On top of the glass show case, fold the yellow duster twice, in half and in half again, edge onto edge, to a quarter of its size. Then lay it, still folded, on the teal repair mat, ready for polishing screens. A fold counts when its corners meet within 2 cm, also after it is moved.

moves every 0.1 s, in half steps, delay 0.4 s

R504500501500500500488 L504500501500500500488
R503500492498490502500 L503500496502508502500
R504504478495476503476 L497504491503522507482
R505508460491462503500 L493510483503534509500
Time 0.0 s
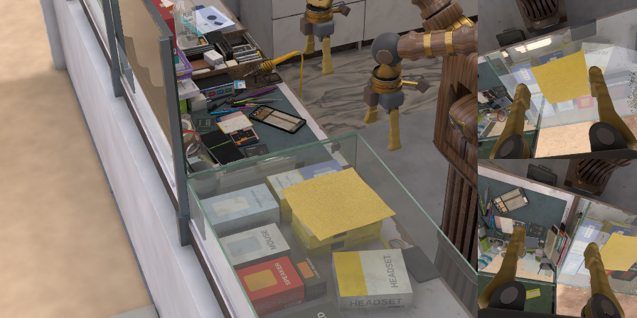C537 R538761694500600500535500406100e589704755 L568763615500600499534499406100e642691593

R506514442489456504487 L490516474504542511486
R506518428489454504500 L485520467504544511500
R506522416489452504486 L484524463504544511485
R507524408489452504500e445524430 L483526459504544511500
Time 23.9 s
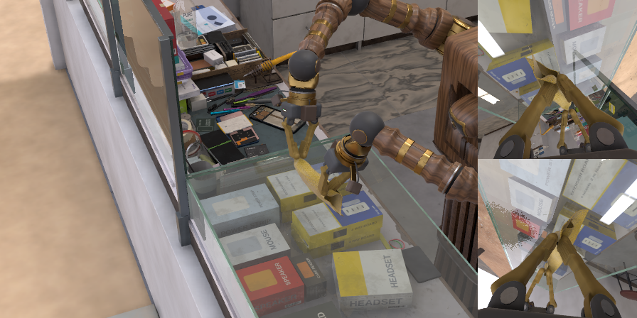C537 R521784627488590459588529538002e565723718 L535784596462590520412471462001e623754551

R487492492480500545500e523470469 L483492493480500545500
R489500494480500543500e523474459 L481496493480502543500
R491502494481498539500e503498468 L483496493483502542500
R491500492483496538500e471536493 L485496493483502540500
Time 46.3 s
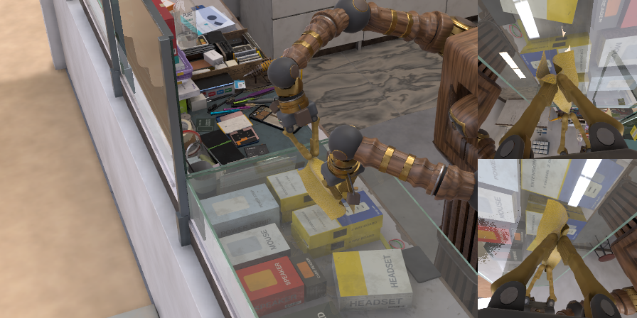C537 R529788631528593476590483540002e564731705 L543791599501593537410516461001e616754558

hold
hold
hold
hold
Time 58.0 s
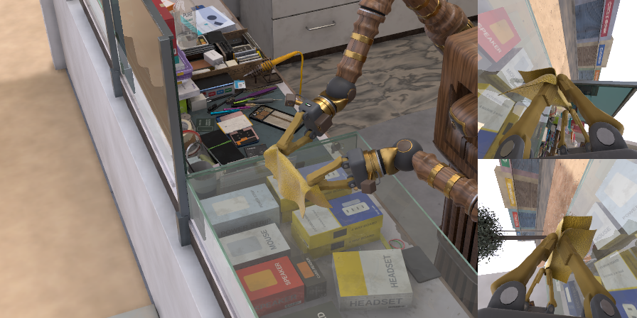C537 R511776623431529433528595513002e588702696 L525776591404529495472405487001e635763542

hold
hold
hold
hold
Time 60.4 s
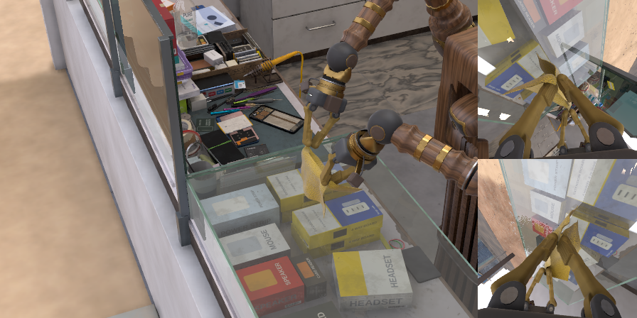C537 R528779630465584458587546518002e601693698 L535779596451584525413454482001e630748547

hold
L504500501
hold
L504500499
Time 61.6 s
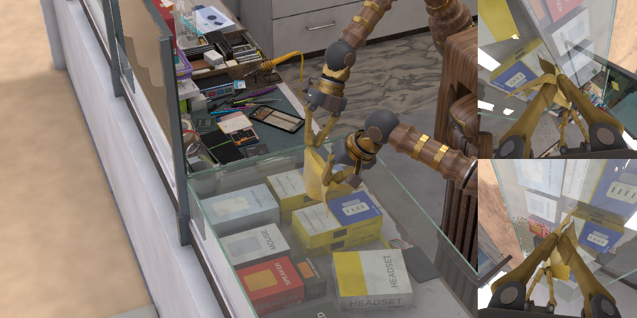C537 R529779630468585459589542518002e601693698 L536779596454585526411457482001e629748547

hold
hold
R504496499512500502500 L504510503511500508500
R506494499524498504500 L508520503520496516500
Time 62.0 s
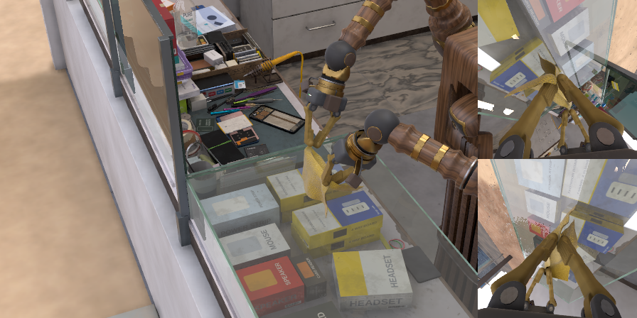C537 R529779630468585459589542518002e601693698 L536779596454585526411457482001e629748547

R512494500532490503500 L521528508526488517500
R518494503535482498500 L536526512524480512500
R519498509534478494500 L547526522518474503500
R523502510530474491500 L553528525514472492500e512518492
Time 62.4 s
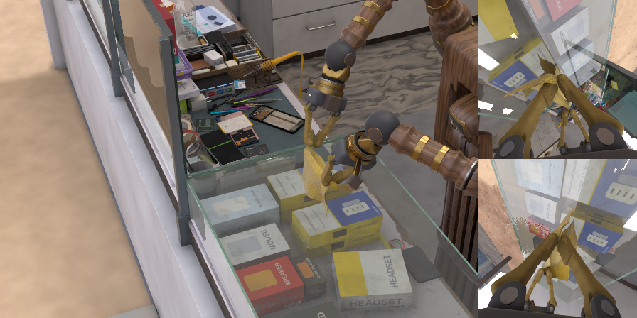C537 R529779630467586461589542519002e601693697 L536780597452583528412456481001e630748547

R525506506530474493500e453538478 L555534525511474484500e498516500
R528506505532476493500e451538479 L557538524512476478500
R528506503536478494500e450542473 L553542525513478472500
R526508500535482496500e451546465 L549542522515480470500
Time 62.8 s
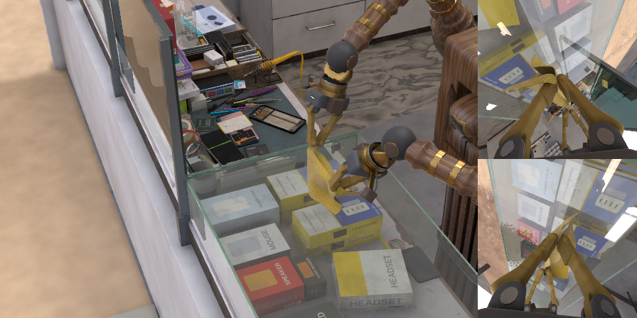C537 R531778631472593475587536535002e605695690 L541785598444577532418455466001e637753542

R521506497525488496500 L534532516512486478500
R512502500514494498500 L521518510
hold
L506500503500500498500
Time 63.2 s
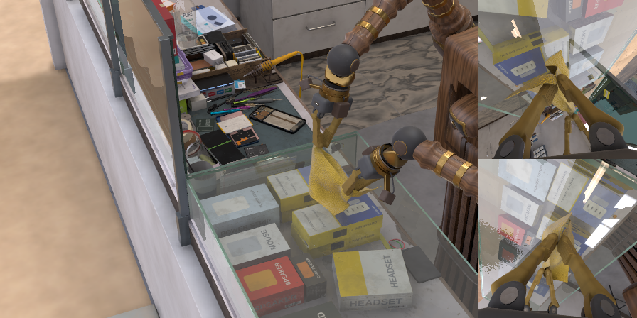C537 R535780631478597489582525552002e602697689 L549791602450581530419467452001e639754540

hold
hold
hold
hold
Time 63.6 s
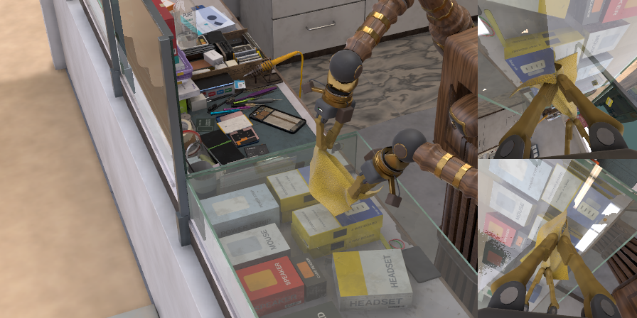C537 R537780630480598497580519557002e601699686 L552794603455583531419476447001e639755540

R502500502
hold
hold
hold
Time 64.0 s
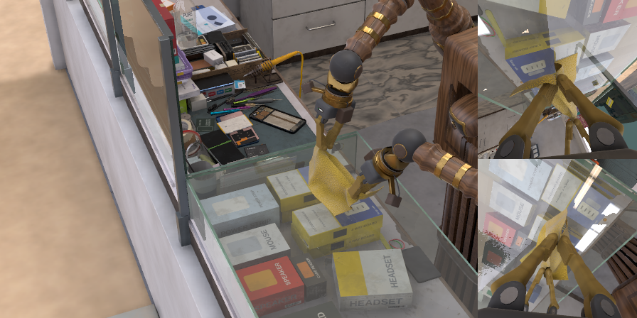C537 R537781630480598497580519557002e601699686 L552794603455584531418476447001e639755540

hold
hold
hold
hold
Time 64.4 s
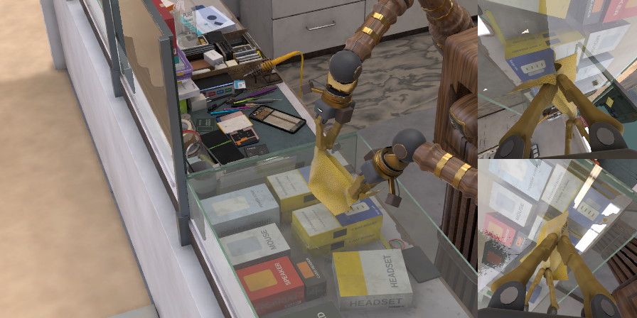C537 R536781630480598497580519557002e600699686 L552794603455584531418476447001e639755540

hold
hold
hold
hold
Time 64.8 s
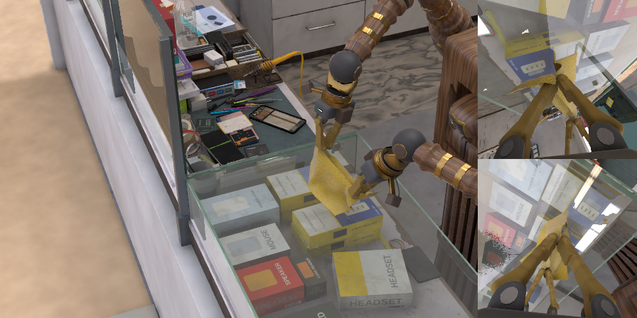C537 R536781630480598497580519557002e600699686 L552794603455584531418476447001e639755540

hold
hold
hold
hold
hold
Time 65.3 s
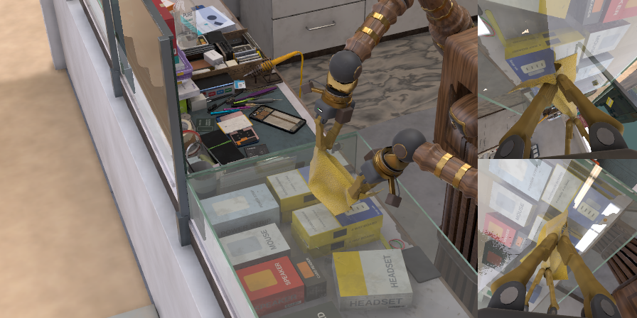C537 R536781631480598497580519557002e600699686 L552794603455584531418476447001e639755540

hold
Re450528506
Re429532523
Re413538536
Re408544539
Re408552539
R504498503e409560535
Re411566532
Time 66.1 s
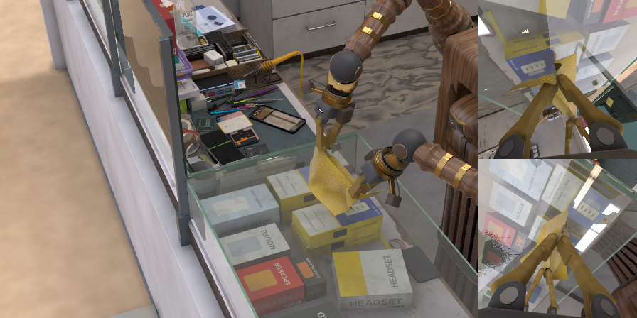C537 R537781630479598497580519557002e598700688 L552794603455584531419476447001e639755540

R504498503502498500500e417570522 L506500503500498498500
R510494500512494500500e443564488 L517508509506492491500
R519494495524490500500e472554451 L530518513511486482500
R526494492531490499500e494548426 L538526517517484474500
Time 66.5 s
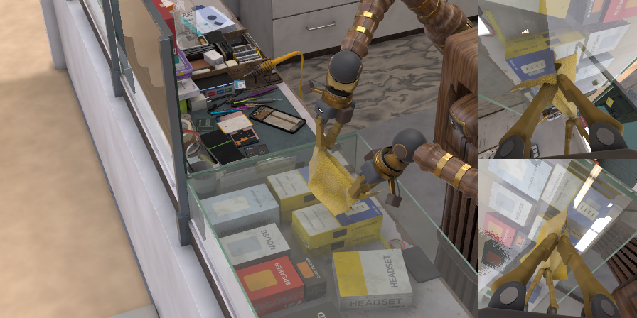C537 R537781630480598497580519557002e587703697 L552794603455584531419476447001e639755540

R530498491533490499500 L538528517518486475500
R526502492531494497500 L530528513518488477500
R521504493527498496500e497556424 L524524512515490482500
R515504496519500497500e490554441 L515518507510492488500
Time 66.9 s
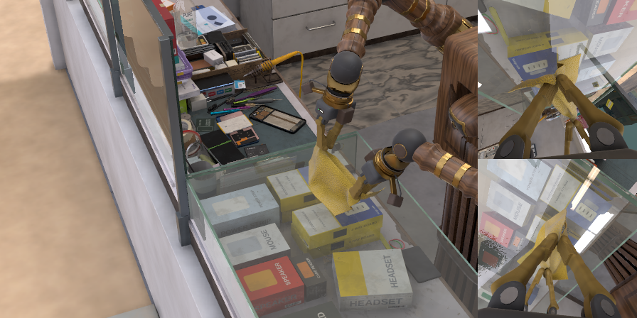C537 R537780630480598501579515559002e579709700 L554795604457585532419480444001e639755540

hold
hold
hold
hold
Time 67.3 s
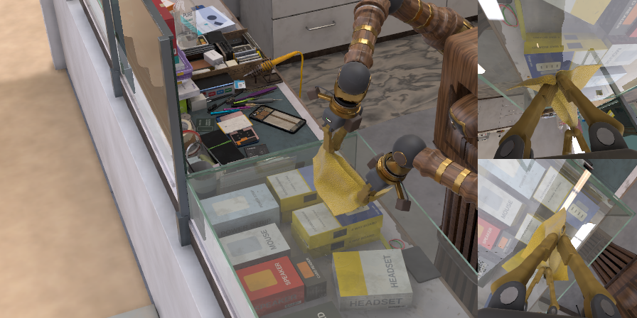C537 R541781629481597517577503564002e581712690 L558800606466586537422496437001e639757540

hold
hold
hold
R501504496494494501500 L507498495500498500500
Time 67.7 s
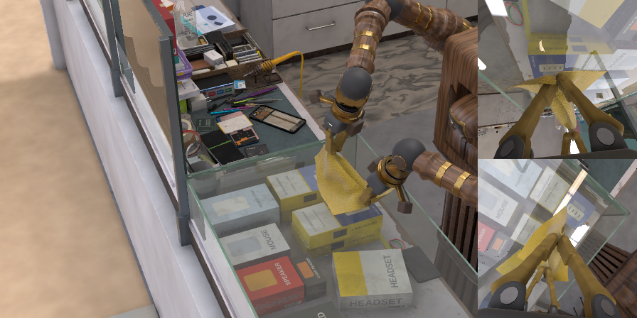C537 R542781628482596521577500564002e581714688 L559801606468586538424500435001e639758540

R500510488486490500500 L509498485500496500500
R502516476480486499500 L513498472
R506520466477488494500 L517500458500496500500
R509522457479490492500 L521500451500496500500
R514524454480494486500 L523500445
R516526456483500483500 L525498447e526516488
